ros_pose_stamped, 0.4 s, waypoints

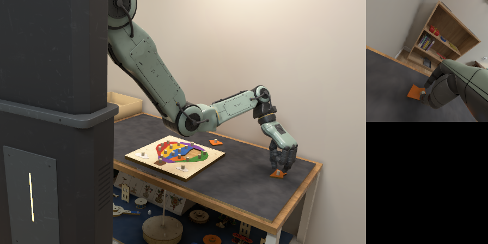R 554 -427 50, 0 0 -100, -45 -89 0, 9, tips 20 36 149, 21 76 151, 8 53 89, -13 48 80. Base. Camera -655 -477 579, 89 32 -32, 36 -93 8
pose: {position: {x: 0.5545, y: -0.4270, z: 0.0496}, orientation: {x: -0.973, y: 0.232, z: -0.001, w: 0.001}}
gripper: {position: 0.0089}
thumb: {thumb_x: 0.0198, thumb_y: 0.0365, thumb_z: 0.1489}
index: {index_x: 0.0208, index_y: 0.0763, index_z: 0.1505}
middle: {middle_x: 0.0083, middle_y: 0.0528, middle_z: 0.0894}
ring: {ring_x: -0.0134, ring_y: 0.0484, ring_z: 0.0796}
base: {forward: 0.0000, left: 0.0000, turn_left: 0.000}

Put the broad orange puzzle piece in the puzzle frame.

pose: {position: {x: 0.5545, y: -0.4270, z: 0.0356}, orientation: {x: -0.974, y: 0.227, z: 0.001, w: 0.001}}
gripper: {position: 0.0088}
index: {index_x: 0.0208, index_y: 0.0765, index_z: 0.1506}
middle: {middle_x: 0.0082, middle_y: 0.0529, middle_z: 0.0895}
ring: {ring_x: -0.0134, ring_y: 0.0482, ring_z: 0.0791}
base: {forward: 0.0004, left: 0.0000, turn_left: 0.001}
